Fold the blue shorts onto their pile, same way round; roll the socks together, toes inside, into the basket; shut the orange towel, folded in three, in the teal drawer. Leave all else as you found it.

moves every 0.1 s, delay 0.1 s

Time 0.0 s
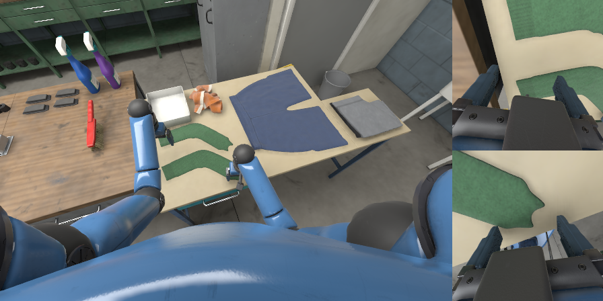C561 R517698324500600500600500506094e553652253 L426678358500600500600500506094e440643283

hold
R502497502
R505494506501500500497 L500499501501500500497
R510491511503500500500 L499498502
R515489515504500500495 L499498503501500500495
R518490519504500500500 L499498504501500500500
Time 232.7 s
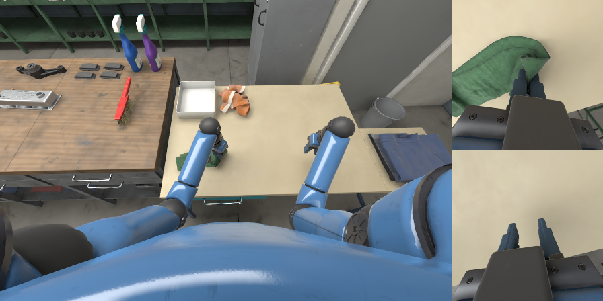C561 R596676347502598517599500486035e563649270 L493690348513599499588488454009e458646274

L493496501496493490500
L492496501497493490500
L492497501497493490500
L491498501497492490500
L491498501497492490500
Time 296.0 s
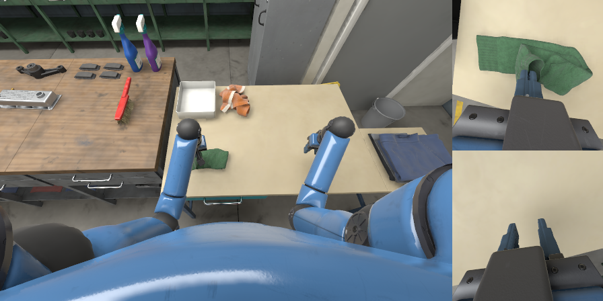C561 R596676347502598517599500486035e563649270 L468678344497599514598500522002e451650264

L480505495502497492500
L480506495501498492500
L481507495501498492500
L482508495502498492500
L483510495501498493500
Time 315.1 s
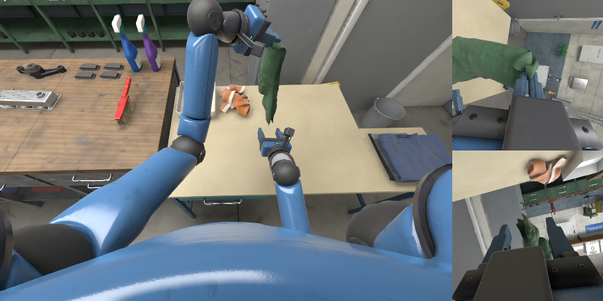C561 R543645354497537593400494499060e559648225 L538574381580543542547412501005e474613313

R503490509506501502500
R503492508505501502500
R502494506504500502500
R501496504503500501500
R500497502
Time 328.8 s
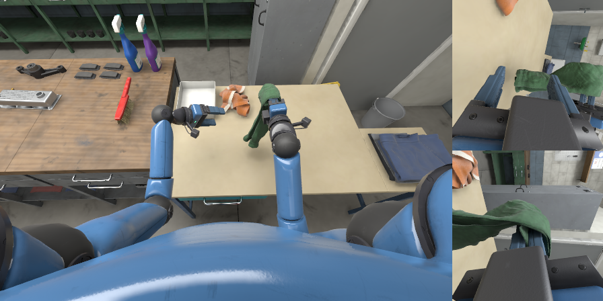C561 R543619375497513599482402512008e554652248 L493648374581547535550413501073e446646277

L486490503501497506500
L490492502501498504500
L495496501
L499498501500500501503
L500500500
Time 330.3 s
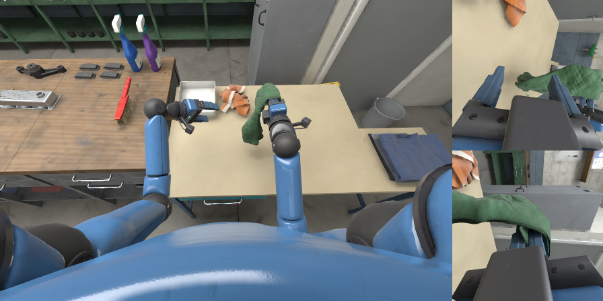C561 R543619374497513599482402512008e554652248 L488644375575553539557418502076e445645279

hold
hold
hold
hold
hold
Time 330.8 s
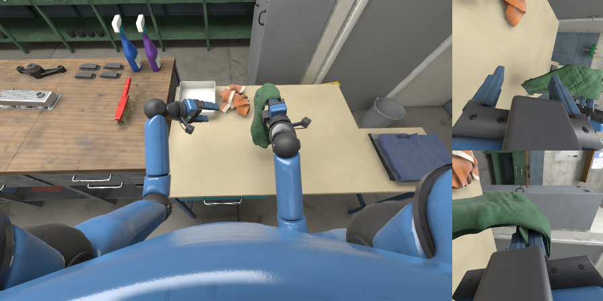C561 R543619374497513599482402512008e554652248 L488644375575553539557418502076e445645279

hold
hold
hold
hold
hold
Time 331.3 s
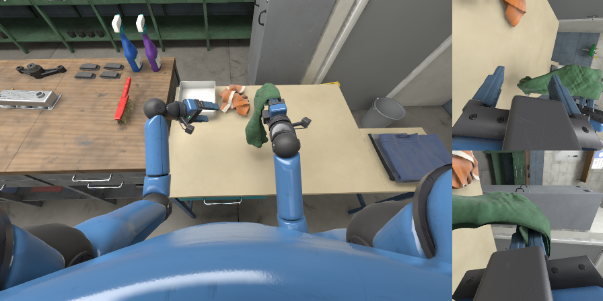C561 R543619374497513599482402512008e554652248 L488644375575553539557418502076e445645279

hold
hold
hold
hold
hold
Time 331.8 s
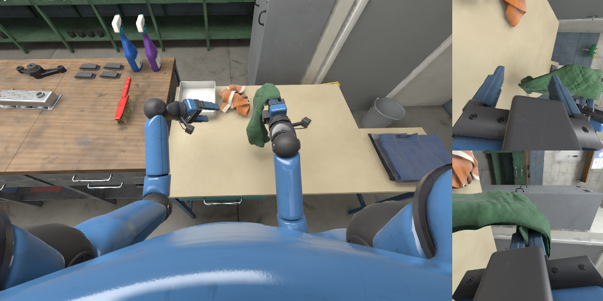C561 R543619374497513599482402512008e554652248 L488644375575553539557418502076e445645279

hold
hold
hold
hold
R499499499500500503500 L500499500500499500500
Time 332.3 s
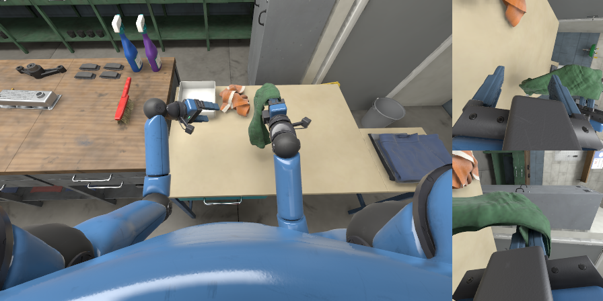C561 R543619374497513599482402512008e554652248 L488644375575553539557418502076e445645279

R499500499500500506500 L499498499500499500503
R498501499499500509500 L499498498499499500500
R498501499499499512500 L498498499498499500506
R497500499499499515500 L498497499498499500500
R497501499499499517500 L498497498498499500503
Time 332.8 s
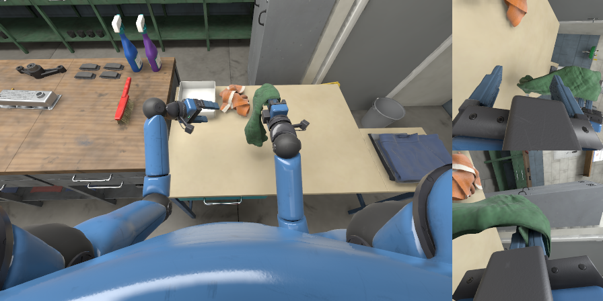C561 R542619374494513599498401513008e554652248 L487643375574554539557418505082e445645279

R496501499499499518500 L498497498498498500500
R496501499499499518500 L498497498
R497501498498499517500 L498498498498499500500
R497502498497498517500 L498498498498498500500
R496502499497498518500 L498498499498498500500
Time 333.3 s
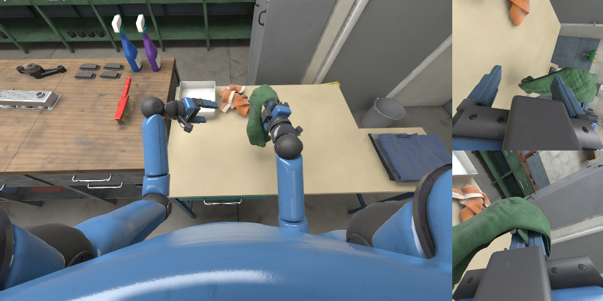C561 R540620373488513598531406516008e554652246 L486642374573556539557418509085e445645279

R496502499497499518500 L498498498498499500500
R496502499497499517500 L498498498498499499500
R496502499497499517500 L498498498498498499500
R497502499497499517500 L498498498498498500500
R497502498497499517500 L498498498498498500500
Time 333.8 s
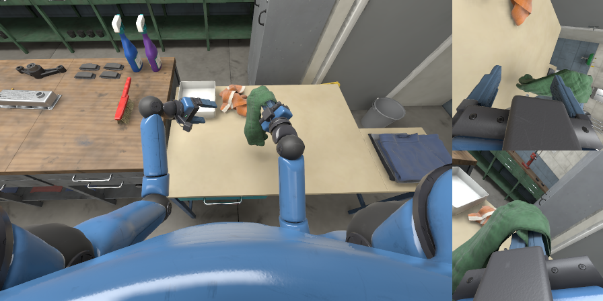C561 R538621373481513597560423522008e554652246 L485641373572557540556418514085e445645279

R496502498496499517500 L498498498498499500500
R496502499496499517500 L498499498498499500500
R496502499496498517500 L499498499498498500500
R497502499495498517500 L499499498498498500500
R497502499495499517500 L498499498498499500500
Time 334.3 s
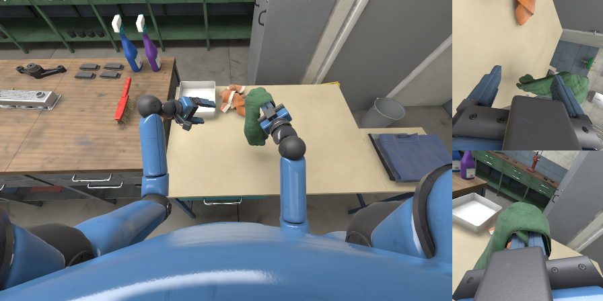C561 R536623372474512596581448528008e554652245 L484640372571558540556419519085e445645279

R496503498495499517500 L498499498498499500500
R496503498495499517500 L498498498498498500500
R496502499495499517500 L499498498498498500500
R496502499494499516500 L499498498498498500500
R497503499494498516500
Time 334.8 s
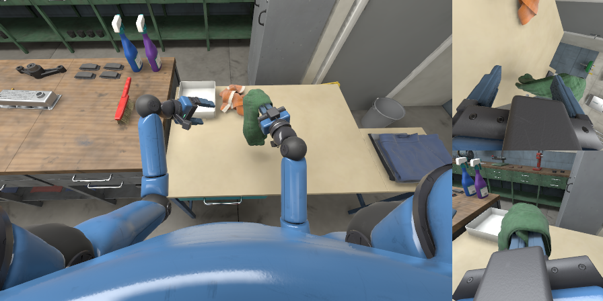C561 R533624372469512594592480533008e554652245 L483639371570560540555420524085e445645279

R497503499494498517500 L499499498498499500500
R496502499494499517500 L498499498498498500500
R496502498494499516500 L498498498498498500500
R496503498493499516500 L499498498498499499500
R497503499493499516500 L499498498498499499500
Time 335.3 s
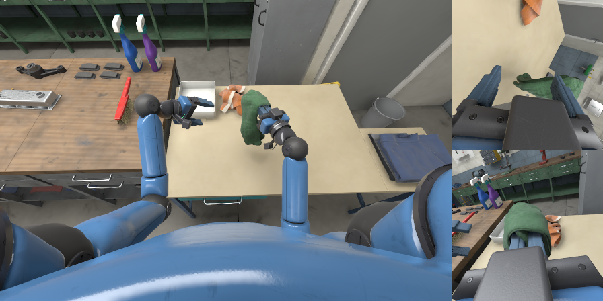C561 R532626371462512592592513536008e554652244 L482639370569561539554421529085e445645279

R497503499493498516500 L499499498498498500500
R496503499493498516500 L499499499498498500500
R496502499493499516500 L500499499498499500500
R496502498492499516500 L500499498498499500500
R496503498492499515500 L499498498498498500500
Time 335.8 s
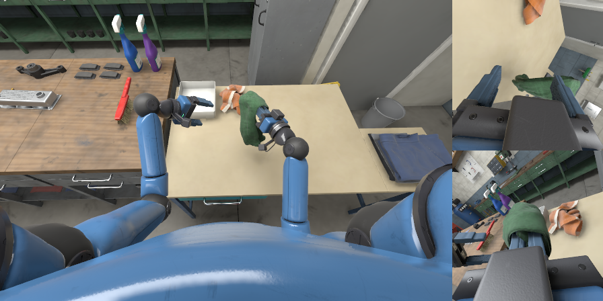C561 R529627371456512589582546534008e554652245 L482638369568562539553422533085e445645279

R497503499492499515500 L499498498498498500500
R497503499491498515500 L500499498498498500500
R497503499492498514500 L500499498
R497502499494499512500 L500499499499499500500
R497501499495500509500 L500499499498499500500
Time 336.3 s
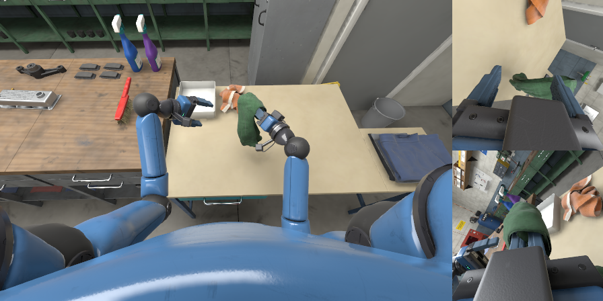C561 R528629370450512586565571527008e554652245 L481638368567563539551423537085e445645279

R498501499496500506500
hold
hold
hold
hold
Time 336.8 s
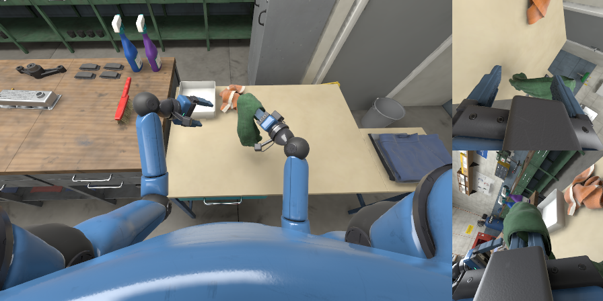C561 R527630370449512585559577524008e554652245 L481638368566564539551423539085e445645279

hold
R499500499499499503500
R499501499498499506500 L500499499
R499502499496499509500 L500499499499499500500
R498502499495499511500 L500499498498499500500
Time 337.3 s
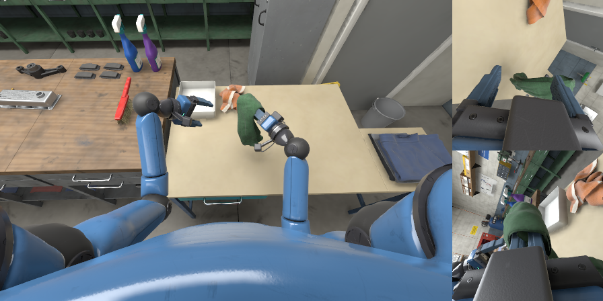C561 R527630370448511585554581523008e554652245 L481637368566564539551424539085e445645279

R497502499494498514500 L500499498498499500500
R497503499494498516500 L500499498498498500500
R497503499493498516500
R496503499493498516500 L501499498498499500500
R496503499492498516500 L501498498498499499500
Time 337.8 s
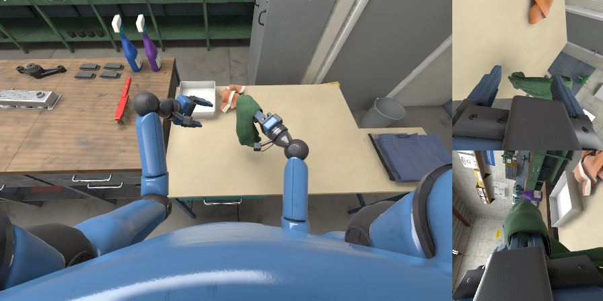C561 R525632369442506582529595514008e554652245 L481637367565565538550425543085e445645279

R496504498492497516500 L500498498498498499500
R497504498492497515500 L500499498498498500500
R497503499491497515500 L501499498498499500500
R496503499491496515500 L501498499498499500500
R496503499491497515500 L501498499498498500500
